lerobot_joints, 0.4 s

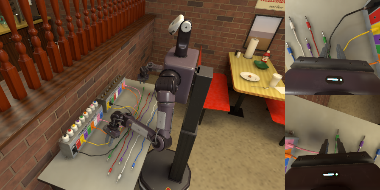R joints -6 36 8 91 -47 -71 110, 440 -484 873, 17 -38 -91, -90 -43 0, 27. L joints -13 31 -20 109 33 -87 65, 392 338 875, 15 39 -91, 93 -36 0, 27. Torso joints 860. Base. Camera -48 1010 1878, 24 -76 -60, -94 -34 5
{"right_j1.pos": -6.0, "right_j2.pos": 35.6, "right_j3.pos": 7.9, "right_j4.pos": 90.5, "right_j5.pos": -46.7, "right_j6.pos": -70.5, "right_j7.pos": 109.8, "right_grip.pos": 25, "left_j1.pos": -13.1, "left_j2.pos": 30.8, "left_j3.pos": -20.4, "left_j4.pos": 108.7, "left_j5.pos": 33.1, "left_j6.pos": -86.5, "left_j7.pos": 64.6, "left_grip.pos": 24, "t1.pos": 860.0, "forward.pos": 0.0, "left.pos": 0.0, "turn_left.pos": 0.0}

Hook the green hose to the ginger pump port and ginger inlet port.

{"right_j1.pos": -4.0, "right_j2.pos": 33.2, "right_j3.pos": 5.3, "right_j4.pos": 84.4, "right_j5.pos": -37.3, "right_j6.pos": -75.3, "right_j7.pos": 117.2, "right_grip.pos": 25, "left_j1.pos": -13.0, "left_j2.pos": 28.2, "left_j3.pos": -17.5, "left_j4.pos": 101.2, "left_j5.pos": 39.1, "left_j6.pos": -87.3, "left_j7.pos": 71.6, "left_grip.pos": 24, "t1.pos": 860.3, "forward.pos": -0.2, "left.pos": 0.0, "turn_left.pos": 0.0}
